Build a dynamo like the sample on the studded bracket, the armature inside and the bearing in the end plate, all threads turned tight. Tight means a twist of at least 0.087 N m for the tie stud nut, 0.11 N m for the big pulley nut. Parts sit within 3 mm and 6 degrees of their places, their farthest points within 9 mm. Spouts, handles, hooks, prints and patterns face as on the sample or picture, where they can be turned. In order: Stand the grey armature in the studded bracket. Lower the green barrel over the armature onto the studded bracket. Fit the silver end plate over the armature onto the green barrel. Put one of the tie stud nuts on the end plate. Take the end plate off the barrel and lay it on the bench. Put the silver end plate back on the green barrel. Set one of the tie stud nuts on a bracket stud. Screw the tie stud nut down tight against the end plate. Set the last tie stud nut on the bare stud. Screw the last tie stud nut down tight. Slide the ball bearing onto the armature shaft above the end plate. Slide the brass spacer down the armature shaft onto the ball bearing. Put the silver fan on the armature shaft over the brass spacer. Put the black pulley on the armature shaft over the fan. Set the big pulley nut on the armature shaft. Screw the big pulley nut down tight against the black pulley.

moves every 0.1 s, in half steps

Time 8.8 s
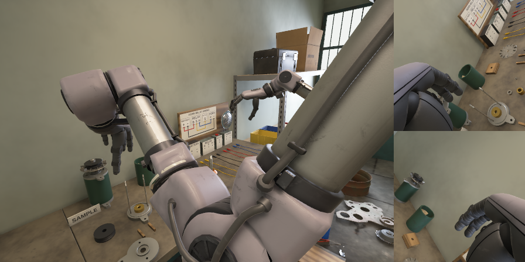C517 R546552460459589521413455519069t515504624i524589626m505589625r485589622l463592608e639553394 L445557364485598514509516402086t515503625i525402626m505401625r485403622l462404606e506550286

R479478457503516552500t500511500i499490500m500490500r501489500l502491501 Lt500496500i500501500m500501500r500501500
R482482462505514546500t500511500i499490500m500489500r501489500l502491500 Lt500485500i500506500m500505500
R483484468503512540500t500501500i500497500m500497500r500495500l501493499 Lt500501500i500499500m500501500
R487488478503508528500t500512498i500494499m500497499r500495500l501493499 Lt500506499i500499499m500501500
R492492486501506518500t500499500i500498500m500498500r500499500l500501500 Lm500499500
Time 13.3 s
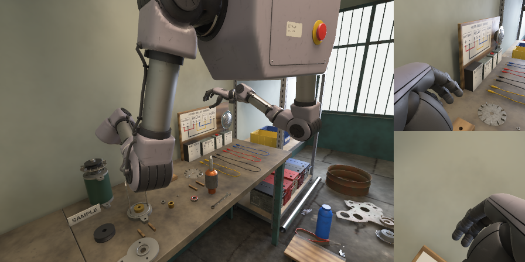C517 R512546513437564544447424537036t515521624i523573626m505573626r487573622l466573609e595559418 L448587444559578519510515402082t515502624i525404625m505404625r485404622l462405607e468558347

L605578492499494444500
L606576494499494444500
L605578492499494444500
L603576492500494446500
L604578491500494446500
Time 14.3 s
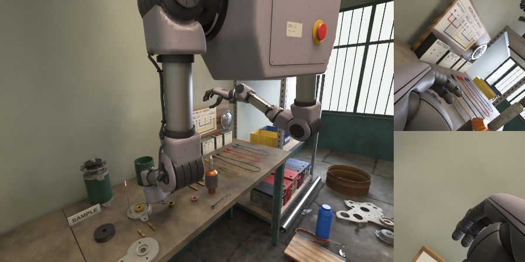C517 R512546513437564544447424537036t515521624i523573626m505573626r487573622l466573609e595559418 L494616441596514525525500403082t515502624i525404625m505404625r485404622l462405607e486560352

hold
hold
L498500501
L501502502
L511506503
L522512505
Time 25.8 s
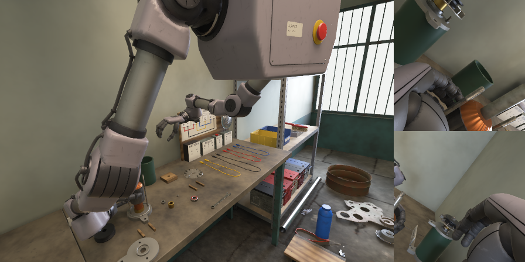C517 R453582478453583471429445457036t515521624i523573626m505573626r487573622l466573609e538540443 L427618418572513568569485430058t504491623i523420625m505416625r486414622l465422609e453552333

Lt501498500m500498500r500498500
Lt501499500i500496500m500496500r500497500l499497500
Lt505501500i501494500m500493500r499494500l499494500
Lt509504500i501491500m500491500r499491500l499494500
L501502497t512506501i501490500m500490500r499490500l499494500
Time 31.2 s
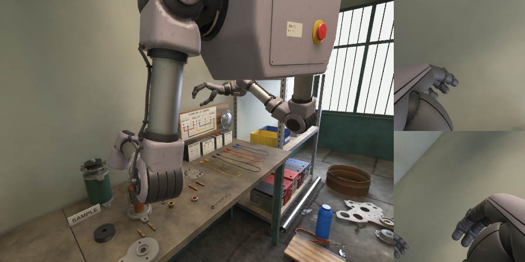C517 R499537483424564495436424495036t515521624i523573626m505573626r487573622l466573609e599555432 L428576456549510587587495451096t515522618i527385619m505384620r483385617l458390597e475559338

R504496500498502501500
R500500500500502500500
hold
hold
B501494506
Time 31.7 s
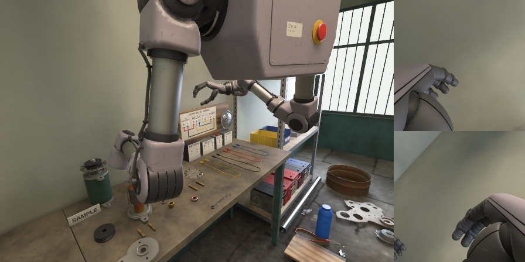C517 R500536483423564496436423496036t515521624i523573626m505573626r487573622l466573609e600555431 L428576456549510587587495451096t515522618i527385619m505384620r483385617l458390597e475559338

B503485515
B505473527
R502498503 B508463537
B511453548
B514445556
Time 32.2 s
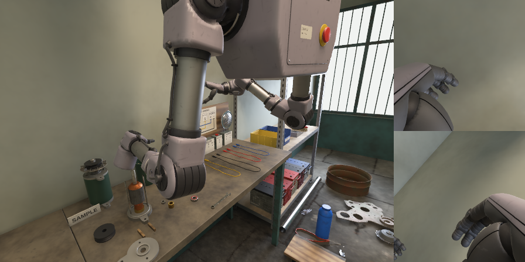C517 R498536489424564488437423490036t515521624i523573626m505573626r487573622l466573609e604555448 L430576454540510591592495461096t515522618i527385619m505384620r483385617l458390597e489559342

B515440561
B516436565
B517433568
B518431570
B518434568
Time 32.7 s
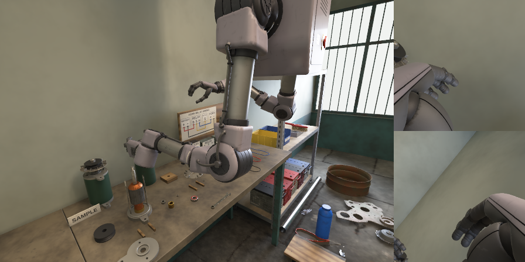C517 R493536502429564471441423475036t515521624i523573626m505573626r487573622l466573609e605555487 L435576453517510598598495483096t515522618i527385619m505384620r483385617l458390597e518559357

B517436567
B515442559
B512448552
B510456545
B508466536
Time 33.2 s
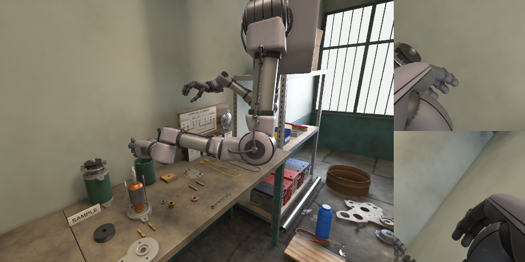C517 R486536513437564456447423463036t515521624i523573626m505573626r487573622l466573609e599555521 L439576453497510599600495504096t515522618i527385619m505384620r483385617l458390597e540559376

B506477525
B503488513
hold
hold
hold
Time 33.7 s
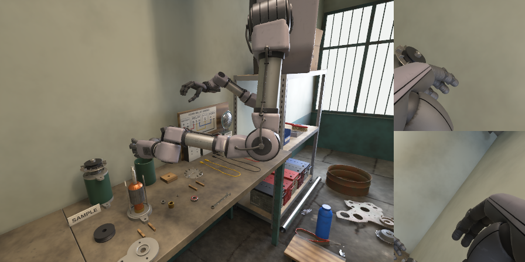C517 R484536514439564453449423461036t515521624i523573626m505573626r487573622l466573609e596555528 L439576452492510599600495509096t515522618i527385619m505384620r483385617l458390597e545559380

hold
hold
R500504500 L500504500
R500516500e500516500 L500516500e500516500
R500532500e500534500 L500532500e500534500
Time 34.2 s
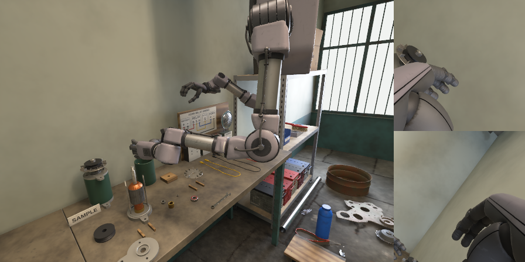C517 R484539514439564454449423461036t515521624i523573626m505573626r487573622l466573609e596556528 L439578452492510599600495509096t515522618i527385619m505384620r483385617l458390597e544560380

R500546500e500546500 L500548500e500546500
R500554500e502546496 L500556500e497546499
R500554500e502544496 L500554500e497544499
R500550500e502544499 L500548500e499544498
R500540500e499542503 L500538500e502542499
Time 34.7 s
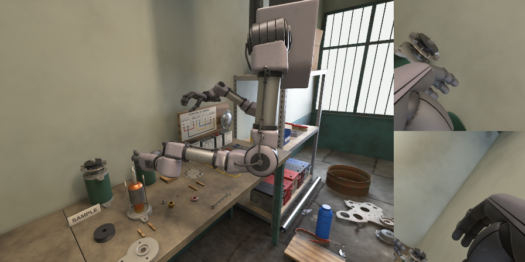C517 R484552514439564453449423461036t515521624i523573626m505573626r487573622l466573609e597568528 L439591452492510599600495509096t515522618i527385619m505384620r483385617l458390597e544571380

R500540500e498542501 L500540500e502542499
R500544500e500544500 L500544500e500544500
R500544500e500544500 L500544500e500544500
R500538500e499542503 L500538500e502544499
R500528500e496540505 L500528500e503542501
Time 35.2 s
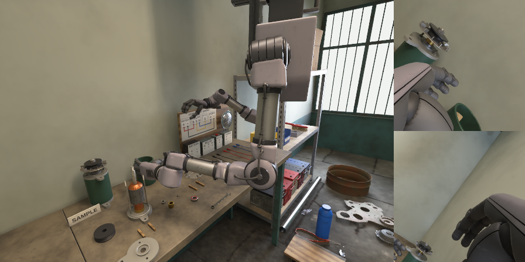C517 R484562514439564453449423461036t515521624i523573626m505573626r487573622l466573609e597579528 L439601452492510599600495509096t515522618i527385619m505384620r483385617l458390597e544582380

hold
hold
hold
hold
hold
L493508504500498500500
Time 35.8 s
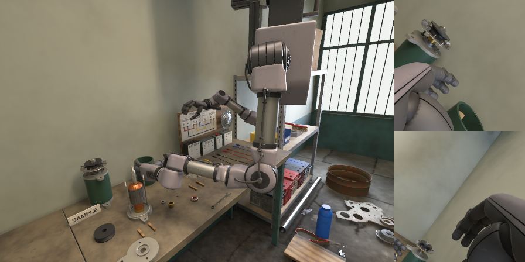C517 R484563514439564453449423461036t515521624i523573626m505573626r487573622l466573609e596582528 L439602452492510599600495509096t515522618i527385619m505384620r483385617l458390597e545585380

L484516512501496502500
L470528523502492503500
R501500502 L458538530503488505500
L452546536501486506500
L452546536500484504500
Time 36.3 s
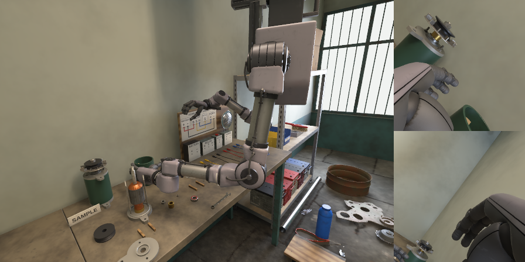C517 R484563514439564454449423461036t515521624i523573626m505573626r487573622l466573609e596582528 L431610458484508598599498516096t515522618i527385619m505384620r483385617l458390597e537586388

L463536524499488503500
L477524516501494502500
R502500499499500498500 L490512506
R500500500
L500502500
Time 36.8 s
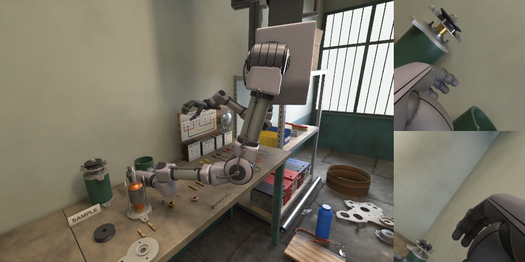C517 R484563514439564453449423461036t515521624i523573626m505573626r487573622l466573609e596582529 L425615462478507597598500522096t515522618i527385619m505384620r483385617l458390597e530585392

hold
hold
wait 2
L500500500500498500500
R502502499
hold
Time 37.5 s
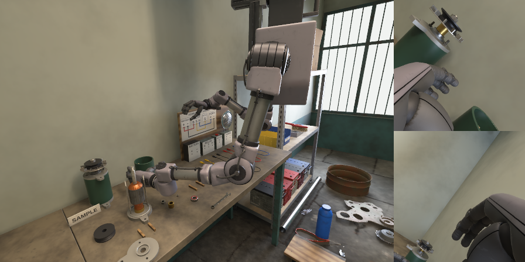C517 R484563514439564453449423461036t515521624i523573626m505573626r487573622l466573609e596582528 L425615462478507597597500523096t515522618i527385619m505384620r483385617l458390597e530585393

hold
hold
L499502510
L496506521
L493512539500502500500
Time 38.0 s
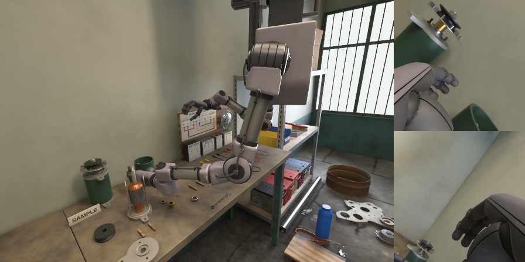C517 R484563514439564453449423461036t515521624i523573626m505573626r487573622l466573609e597582528 L425616465478507597597500522096t515522618i527385619m505384620r483385617l458390597e530584394

L492518552
L490520560
L490520557
L491516547
L493514535
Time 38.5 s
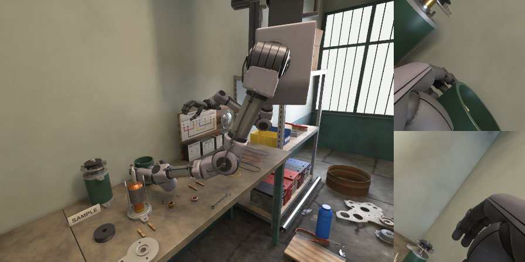C517 R484563514439564453449423461036t515521624i523573626m505573626r487573622l466573609e597582528 L422620479478507597598500522096t515522618i527385619m505384620r483385617l458390597e521582404

L494510520
L497504511
hold
hold
L500502500
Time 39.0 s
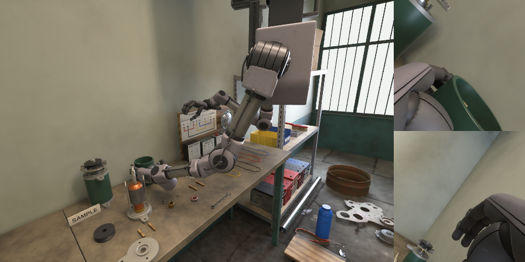C517 R484563514439564453449423461036t515521624i523573626m505573626r487573622l466573609e597582528 L422621481478507597598500522096t515522618i527385619m505384620r483385617l458390597e519580406

Lt500499500i500502501m500502501r500502501l500501502
Lt500496502i499505503m500506503r501505503l501504504
Lt500496502r501505503
Li500504503m500505503r501505503l501505503
Li499504503m500504503r501505503l501506504
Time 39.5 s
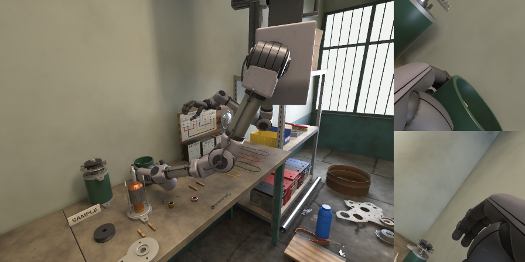C517 R484563514439564453449423461036t515521624i523573626m505573626r487573622l466573609e597582528 L422621481478507597598500522096t515518620i527389622m505391624r484391620l460395601e518580406

Lt500500499i500502501m500505502r501505502l501506504
L501500502t500498501i500502500m500506501r501505501l501504502
Lt500496503m500506500r500505500l501503502
Lt500497502m500505500r500505500l500501500
Lt500495502m500501500r500505500
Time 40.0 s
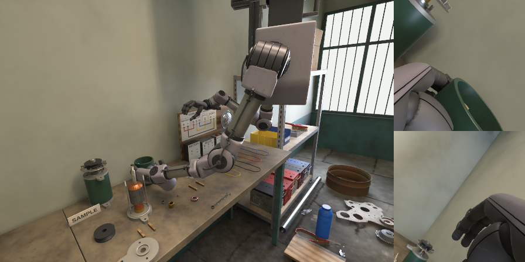C517 R484563514439564453449423461036t515521624i523573626m505573626r487573622l466573609e597582528 L421621480478507597598500522096t515515622i526390623m505397625r484398621l461401605e518580406

Lt500494502r500499500
Lt500496502r500499500l500498499
Lt500491502i499509503m500504500r500503501l500500501
Lt500470504i498520506m500510501r500506501l501503502
Lt502447502i498530507m500515501r501507501
Lt503441500i498532506m500517500r500508501
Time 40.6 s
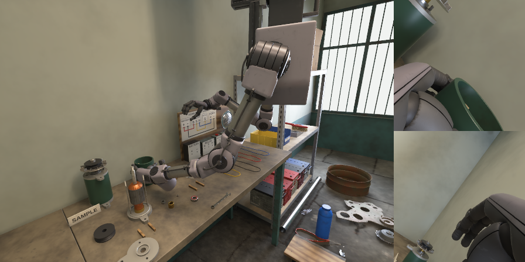C517 R484563514439564453449423461036t515521624i523573626m505573626r487573622l466573609e597582528 L421621480478507597598500522096t515510624i526393624m505398625r484398622l461402605e518580406

Lt502447498i498531505m500518500r501510501l499499499
Li498530505l499499500
Li498528505l499499500
Li498527505r501511502l499498499
Li498529505l499500500
Li498530505r501510502l500503502
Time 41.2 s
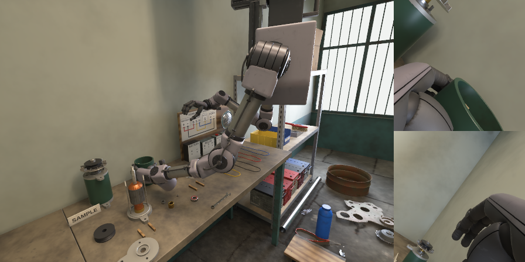C517 R484563514439564453449423461036t515521624i523573626m505573626r487573622l466573609e597582528 L421621480478507597598500522096t515510623i526394624m505398625r484398622l461400604e518580406

R495508496502498499500 L503498505
R488518488503494498500 L503496505
R476534472505486497500 L503486505i498527505l499498499
R466552460507480496500 L503474505
R454568446508476493500 L505454504501504502500
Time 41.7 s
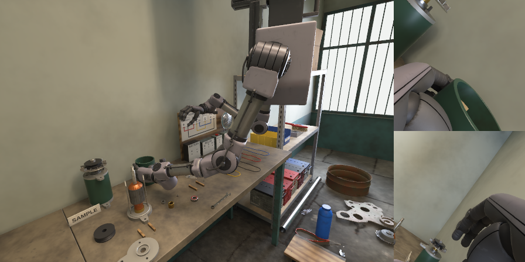C517 R479572508446568450452426453036t515521624i523573626m505573626r487573622l466573609e588584520 L423620481479508597598499522096t509509623i526394624m505397625r484397622l460398603e521581406

R445580435508472493500 L503434501502506503500t508448498i498529505m500519500l500503501
R440582431508468493500 L506416491502512503500t508447498i498530504m500517500r500508501l500503501
R438582432509468492500 L517402482501520502500
R446572442510474494500 L533402473500526500500i498525503l499499499
R457562451509478495500 L547420469500532500500t507458493i498525495m500532497r501511501
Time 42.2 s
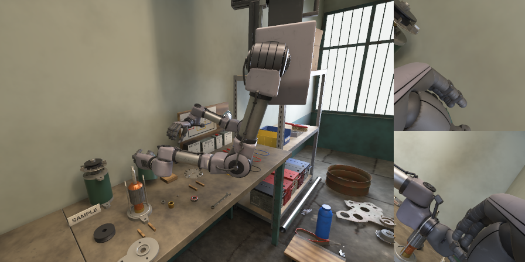C517 R465592491464574443462432437036t515521624i523573626m505573626r487573622l466573609e564581503 L429598476494507600600500506026t515460622i523424629m505414625r485404623l461399603e532585404

R475546466506484494500 L559440467500536500500t507464478i497538485m500540493r500505500
R482528478504490495500 L560434464500540500500t506471480i497534485m500535493r500505500l499499500
R491510489 L547444469500532500500t499516507i500501501m500490502r500498499l500500501
L527468483500518500500t499518508i500498502m500483503r500501499l500502501
R501500502 Lt499516508i500500502m500488503r500503499l501504502
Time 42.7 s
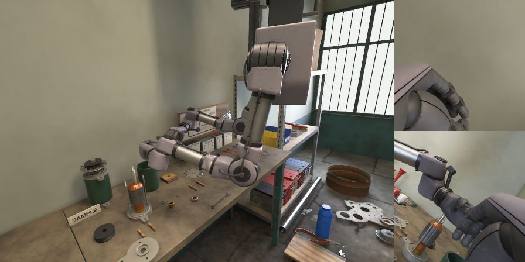C517 R462598486470576442464435433036t515521624i523573626m505573626r487573622l466573609e557579501 L441586470518508598598500482010t515460623i521442625m505428625r485409622l461400604e533585391

L501502502502502499500t500506503i500503501m500503501l501504502
Lt500499501m500504500r500505500l501504502
Lt500497500i499506500m500505500r501505500l501504502
Lt500496500i499506500m500505500r500505500l501505502
Lm500505500r500505500
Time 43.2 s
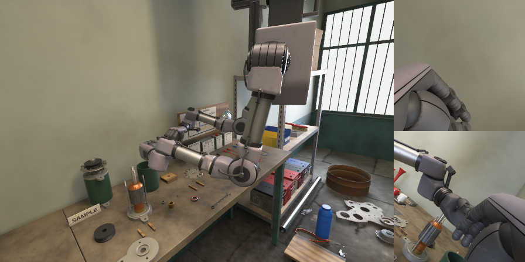C517 R462598487470576442464435433036t515521624i523573626m505573626r487573622l466573609e557579501 L441586470519507598598500481003t515460625i521448626m505436625r486416621l463408608e533585390

L500500500t500497500m500505500r500505500l501504501
Rt500498501i500503501m500501500 Lt500497500m500505500r500505500l501504501
Rt500490502i501512502m500507501r501491496l501497500 Lm500505500r500505500l501504501
Rt500478501i502520501m500519501r502474481l504482494 Lm500505500r500505500l501506500
Rt500472498i503526498m500527500r502468460l506469478 Lm500505500r500505500
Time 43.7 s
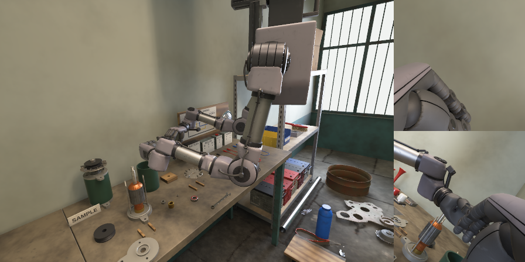C517 R462598487470576442464435433067t515506626i524589627m505586627r488553609l469560606e557579501 L441586470519507598598500481000t514459625i521448626m505443626r487424621l464417610e533585390

Rt500477497m500525499r501479454l506469457 Lm500505500r500505500l501504500
Ri501512497r500493466l502485459 Lm500506500r500505500l501504500
Rm500507499r500499488l500497476 Lt503481492i499511495m500504497r501506500l502507500
Rr500500495l500501492 Lt505468483i499518491m500507495r501508500l502509500
Ri500501500l500500497 Lt508456470i498526485m500510493r501510500l502510500
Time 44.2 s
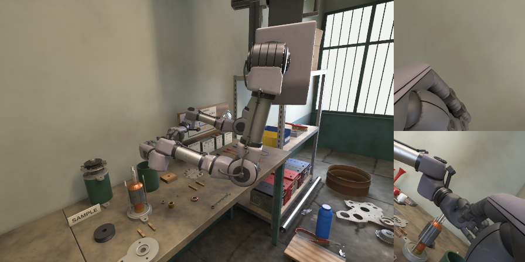C517 R462598487470576442464435433096t515488623i526606624m505606625r489539568l473537561e557579501 L441586470519507598598500481000t513453623i521448626m505448624r488434622l466427609e533585390

Rr500501497 Lt508461474i498524487m500510495r501511500l502510500
Lt506471482i498520490m500508496r501511500l502511500
Lt505479488i499515493m500506497r501510500l502511500
Lt504486492i499509496m500504498r500505500
Lt503489494i499506498m500503499r500503500l501505500
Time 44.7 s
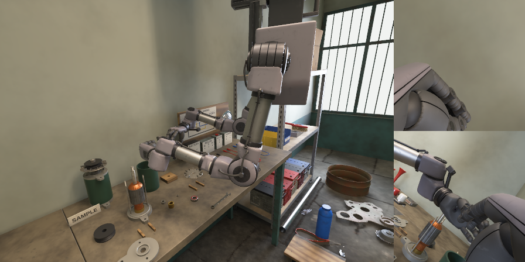C517 R462598487470576442464435433096t515488623i526606624m505606625r489540566l473538559e557579501 L441586470519507598598500481000t513453622i521447626m505446625r489448622l470442610e533585390

Lt500505500i501489503m500493502r500505496l501505499
Lt499531504i503472503m500478505r501516480l503515492
Lt498547503i505451498m500458504r501517460l504522474
Lt501549500i504461496m500459500r500506454l503517458
Lt502534497l500503462
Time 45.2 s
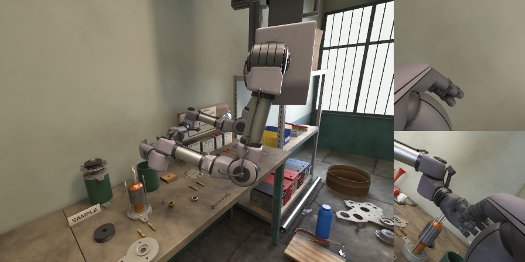C517 R462598487470576442464435433096t515488623i526606624m505606625r489540566l473538559e557579501 L441586470519507598598500481083t513501625i525403627m505403629r489465575l474467573e533585390

Li501487496m500486497l499496478
Lt501508498m500493497r500498497
Li501494498m500496498r500498497
Lt500501500
hold
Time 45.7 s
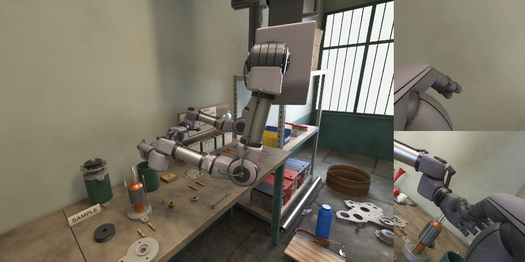C517 R462598487470576442464435433096t515488623i526606624m505606625r489540566l473538559e557579501 L441586470519507598598500481096t514514622i526396625m505393625r489460566l473462560e533585390

Lt501499501m500501500
hold
hold
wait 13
Rt500503501i500498501 Lt500497501i500501500
R501500506503502501500t500508501i499493501m500496500 L499498503499502503500t500491502i500504501m500504500
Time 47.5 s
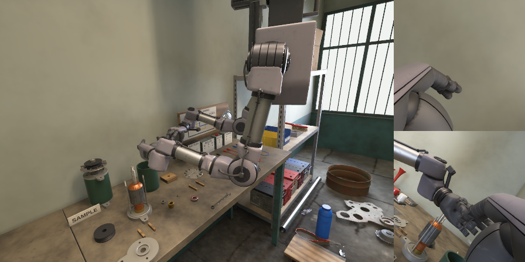C517 R462598487470576442464435433096t515488623i526606624m505606625r489540566l473538559e557579501 L441586470519507598598500481096t515512623i526397625m505394625r489460566l473462560e533585390

R503500517508506502500t500511501i499490501m500493500 L501494506498506508500t500488501i499506500m500507500
R506500534517512501500t500512500i499489500m500490500 L502490515497514518500t500487501i499506499m500510500
R508502549524518502500t500511500i499490500m500489500 L503486521495520526500t500489500i499506499m500510500
R509502565532524502500t500511500i499490500m500489500 L505482527492524533500t500489500i499507499m500511500
R511502575535526504500t500511500i499490500m500489500 L507480531491528538500t500489500i499508500m500511500
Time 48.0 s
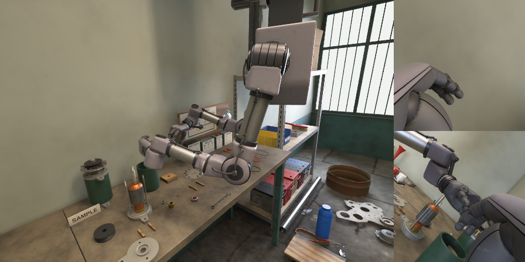C517 R464598497462584460457446428069t515506624i524589625m505592625r489540566l473538559e561581501 L442583474529515594594516468070t515494625i525409626m505408625r489460566l473462560e527584392

R513502579540528504500t500511500i499489500m500489500 L506478534490530541500t500489500i499510500m500511500
R512504577540528504500t500511500i499489500m500489500 L506480534490530541500t500489500i499510500m500511500
R511504568535526504500t500510500i499489500m500489500 L507482535490532541500t500491500i499511500m500511500
R509504558530522503500t500509500i499489500m500489500 L508486537490532541500t500491500i499511500m500511500
R506502541520516502500t500507500i500495500m500489500 L509490539490530541500t500493500i499511500m500510500
